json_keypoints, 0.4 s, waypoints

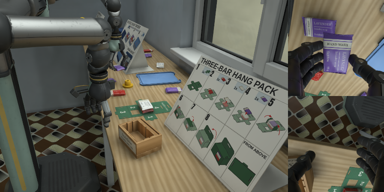R 259 -413 76, -4 12 -99, -28 95 13, 77, tips 0 -49 145, 23 46 147, 0 47 147, -23 46 147. L 440 58 99, 0 -1 -100, 96 28 -1, 45, tips 0 32 145, 23 -30 147, 0 -30 146, -23 -30 146. Base. Camera 158 -1186 515, 30 85 -43, 94 -33 0
{"right": {"points": [263.5, -427.5, 195.2, 272.4, -459.1, 70.0, 245.6, -366.4, 82.5], "thumb": [0.0, -48.5, 144.9], "index": [23.0, 46.5, 146.6], "middle": [0.0, 46.5, 146.6], "ring": [-23.0, 46.4, 146.8]}, "left": {"points": [440.5, 59.3, 219.1, 471.2, 66.9, 98.9, 409.3, 48.6, 99.3], "thumb": [0.0, 32.0, 144.8], "index": [23.0, -30.3, 146.6], "middle": [0.0, -30.3, 146.5], "ring": [-23.0, -30.1, 146.4]}, "base": [0.0, 0.0, 0.000]}

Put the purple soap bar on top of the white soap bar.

{"right": {"points": [265.5, -439.5, 188.7, 274.0, -469.6, 62.9, 247.4, -376.6, 76.9], "thumb": [0.0, -49.0, 144.9], "index": [23.0, 46.8, 146.6], "middle": [0.0, 46.4, 146.5], "ring": [-23.0, 46.7, 146.8]}, "left": {"points": [442.6, 46.1, 218.9, 465.9, 53.1, 98.8, 418.2, 39.1, 99.1], "thumb": [0.0, 16.4, 141.0], "index": [23.0, -20.7, 144.6], "middle": [0.0, -21.5, 144.6], "ring": [-23.0, -21.4, 144.6]}, "base": [38.8, -88.8, -0.190]}
